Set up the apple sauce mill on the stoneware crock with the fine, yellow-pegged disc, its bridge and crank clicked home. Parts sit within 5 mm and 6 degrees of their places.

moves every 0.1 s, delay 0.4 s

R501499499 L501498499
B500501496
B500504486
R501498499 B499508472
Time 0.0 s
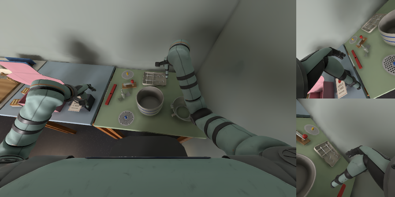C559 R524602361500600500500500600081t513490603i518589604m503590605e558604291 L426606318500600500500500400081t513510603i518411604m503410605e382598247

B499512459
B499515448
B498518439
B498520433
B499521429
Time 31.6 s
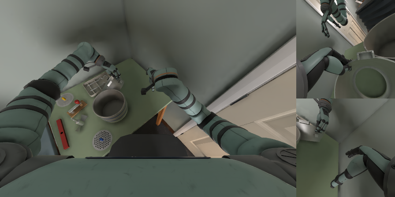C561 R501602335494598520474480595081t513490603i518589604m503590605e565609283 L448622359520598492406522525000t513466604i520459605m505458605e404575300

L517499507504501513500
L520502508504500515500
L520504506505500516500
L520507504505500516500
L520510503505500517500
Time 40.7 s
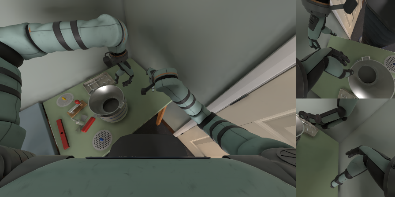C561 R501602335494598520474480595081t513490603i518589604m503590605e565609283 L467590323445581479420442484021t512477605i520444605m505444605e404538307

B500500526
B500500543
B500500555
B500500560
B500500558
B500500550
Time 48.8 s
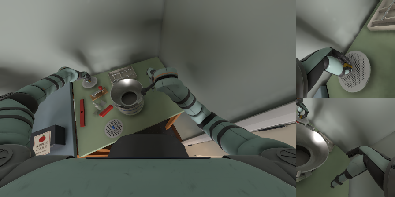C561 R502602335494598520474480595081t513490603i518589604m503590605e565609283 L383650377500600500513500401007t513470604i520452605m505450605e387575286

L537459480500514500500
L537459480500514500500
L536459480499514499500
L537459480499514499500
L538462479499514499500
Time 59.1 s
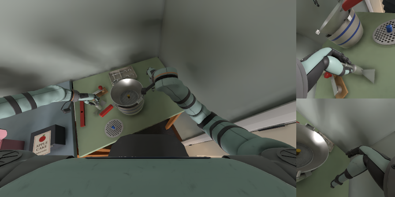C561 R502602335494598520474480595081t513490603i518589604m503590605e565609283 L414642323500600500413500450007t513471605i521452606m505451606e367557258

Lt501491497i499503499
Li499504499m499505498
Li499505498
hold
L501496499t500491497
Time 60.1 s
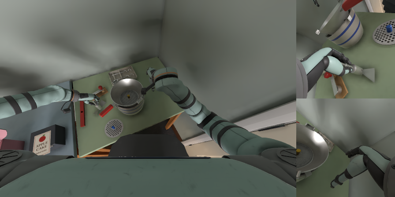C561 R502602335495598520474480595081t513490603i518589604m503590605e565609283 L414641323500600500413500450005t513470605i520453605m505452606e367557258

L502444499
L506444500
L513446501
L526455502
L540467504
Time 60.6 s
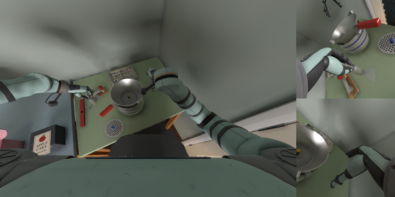C561 R502602335494598520474480595081t513490603i518589604m503590605e565609283 L414619323500600501413500450004t513470604i520453605m505452606e365542254

L549481507e503513527
L554492508
L556496507
L557498506
L557499506
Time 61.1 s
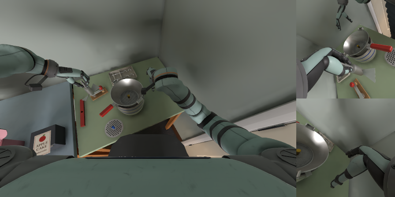C561 R502602336495598520474480595081t513490603i518589604m503590605e565609284 L425594324499600501413500450004t513470604i521453605m505452605e366534254

L554502506
L544517505
L531532503
L515534500
L504527498
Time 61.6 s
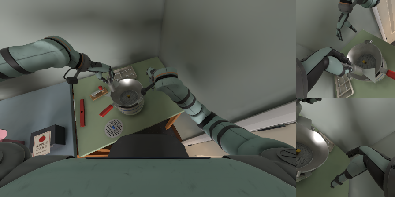C561 R502602335495598520474480595081t513490603i518589604m503590605e565609283 L455592328499600500413500450004t513470604i521453605m505452605e374545277

L500516498
L500506499
L500501499
hold
hold
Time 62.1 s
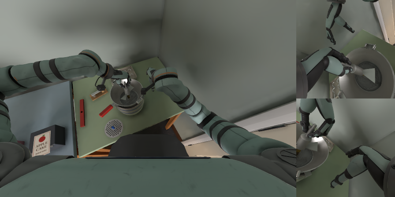C561 R501602335494598520474480595081t513490603i518589604m503590605e565609283 L469606330500600500413500450004t513470604i521453605m505452605e382557288

hold
hold
hold
hold
hold
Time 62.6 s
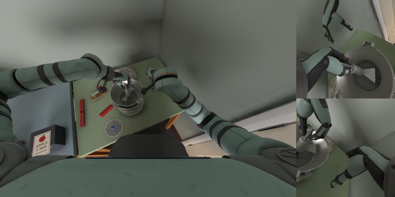C561 R501602335494598520474480595081t513490603i518589604m503590605e565609283 L468608330500600500413500450004t513470604i521453605m505452605e382558288

hold
L499501498502500499500
L498504497504500497500
L499504498
L500504499
L501504499
L502504499
L501505499
L501507499
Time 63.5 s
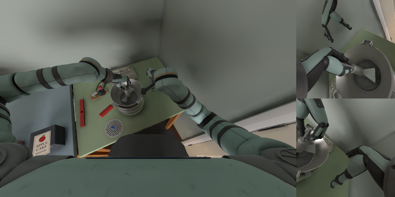C561 R502602335494598520474480595081t513490603i518589604m503590605e565609283 L468610330503600504413504450004t513470604i521453605m505452605e381560286

L501508499
L501508498
L501506498
L501504499
hold
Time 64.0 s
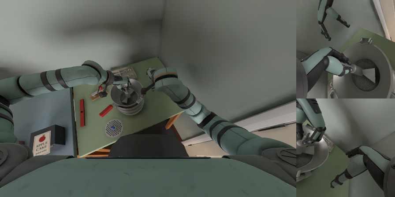C561 R501602335494598520474480595081t513490603i518589604m503590605e565609283 L468614330503600504413504450004t513470604i521453605m505452605e381563285

hold
hold
L500499499t500495498i499503499m500503498
Lt499500500i500501500m500501500
Lt500501500i500499500m500499500
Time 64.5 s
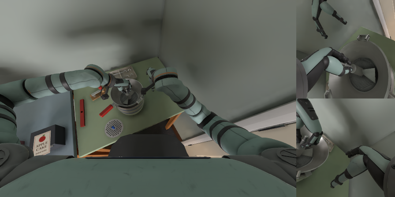C561 R501602335494598520474480595081t513490603i518589604m503590605e565609283 L468618330503600504413504450004t513470604i521453605m505452605e381565285

L501499499t500501500i500498500m500498500
Lt500502500i500497500m500497500
Lt500502500i500497500m500497500
Lt500506500i500493500m500494500
Lt500504500
hold
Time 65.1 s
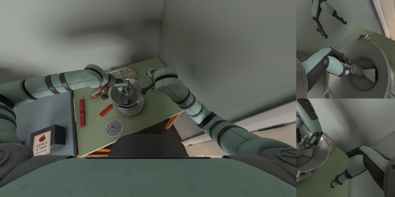C561 R501602335494598520474480595081t513490603i518589604m503590605e565609283 L468618330503600504413504450008t513472604i521452605m505450605e381565285

hold
L501491499i499499500
L501478499
L500466499t500505500i500495500m500495500
L499459498500501501500t500507500i500494500m500494500
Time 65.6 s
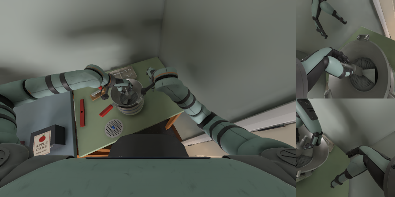C561 R501602335494598520474480595081t513490603i518589604m503590605e565609283 L468618330503600504413504450019t513476604i521445605m506444605e381565285

L487465496499501502500
L467481493498502502500
L454493490498503502500
L449497489498503502500
L448501489498503502500
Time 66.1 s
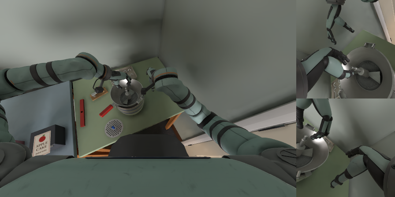C561 R501602335494598520474480595081t513490603i518589604m503590605e565609283 L466603330502600504413503451029t512481605i520440605m506440606e380557286

L449504489499502502500
L451509490499502503500
L453516490498503503500
L456524490498503503500
L459530491498503503500
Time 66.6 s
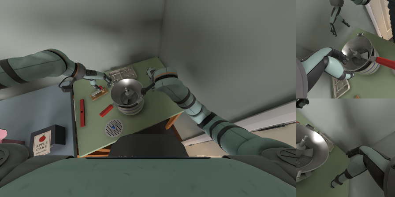C561 R502602335494598520474480594081t513490603i518589604m503590605e565609283 L441601325499600501411499455032t512483604i520438605m506438606e369544268

L462534492499503503500
L465537492499503504500
L466537492499502504500
L466537493499502503500
L467537493499503503500
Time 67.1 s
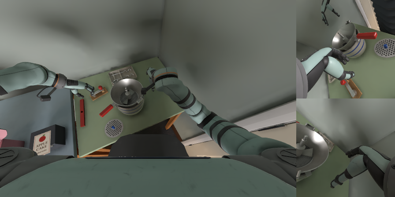C561 R502602335494598520474480595081t513490603i518589604m503590605e565609283 L415614320495600498409494459032t512483604i520438605m506438606e366539255

L467537492499503503500
L471532493499502503500
L478523494e501513502
L487514496500501502500
L495506498
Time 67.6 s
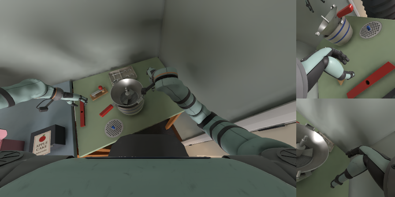C561 R502602335494598520474480595081t513490603i518589604m503590605e565609283 L396636316490599496407489464032t512483604i520438605m506438606e365548253

L499500499
hold
hold
L501510500
L500521500
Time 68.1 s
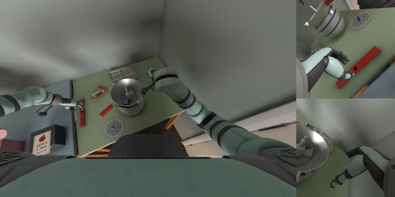C561 R502602335494598520474480595081t513490603i518589604m503590605e565609283 L387646314487599495407486466032t512483604i520438605m506438606e365555254

L501524500
L501521500
L501511499
hold
L501499499i500499500
Lt500496500i500502500m500503500
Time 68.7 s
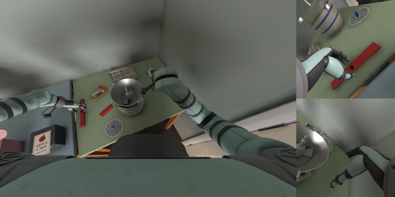C561 R502602335495598520474480595081t513490603i518589604m503590605e565609283 L386653315487599495407486466032t512483604i520438605m506438606e366561255

Lt500494500i500505500m500505500
Lm500505500
Lt500495500i500505500m500505500
Lt500498500i500505500m500505500
Lt500501500i500505500m500501500
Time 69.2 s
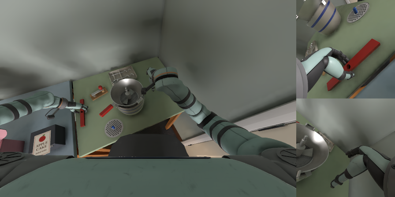C561 R502602335494598520474480595081t513490603i518589604m503590605e565609283 L386657315487599496407486466031t512483604i520439605m506439605e367564256

Lt500496499i500501500m500502499
Lt501488497i499502499m500504498
Lt502482495i499505498m499507497
Lt502483495i499506498
Lt502483495i499508498m499508497
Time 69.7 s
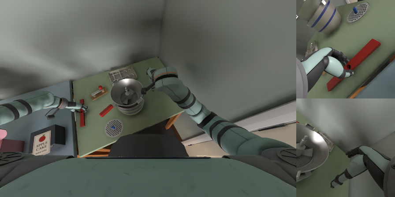C561 R502602335494598520474480595081t513490603i518589604m503590605e565609283 L386657315487599496407486466022t512479605i520445606m506445606e367564255

Lt501484495m500508497
hold
hold
L502484499
L504469500
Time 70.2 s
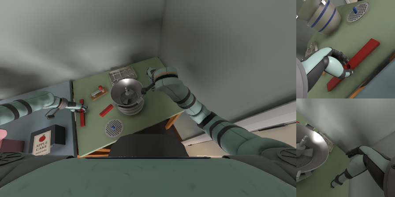C561 R502602335494598520474480595081t513490603i518589604m503590605e565609283 L386657315487599496407486466019t513477604i520445605m505445605e367564255

L513462502500497500500
L524460503500495499500
L531458505500493499500
L535458506500492499500
L537457506500492499500
L538457506501492498500
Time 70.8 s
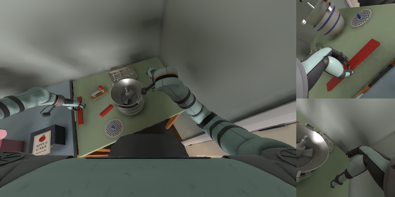C561 R502602335495598520474480595081t513490603i518589604m503590605e566609283 L389646315487599495408486464019t513477604i520445605m505445605e366556254

L537457506501492498500e503481505
L538458506500491498500
L540461507500491498500
L543465508500491498500
L548473508501491499500
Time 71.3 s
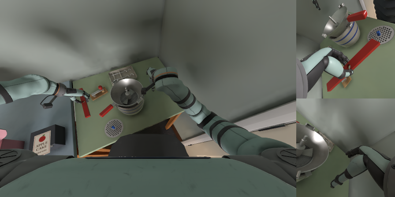C561 R502602335495598520474480595081t513490603i518589604m503590605e565609283 L408624319489599495413488451019t513477604i520445605m505445605e365542254

L552481508501491499500
L554490509501491498500
L555497510501491498500
L555501510501492499500
L554503508501492499500
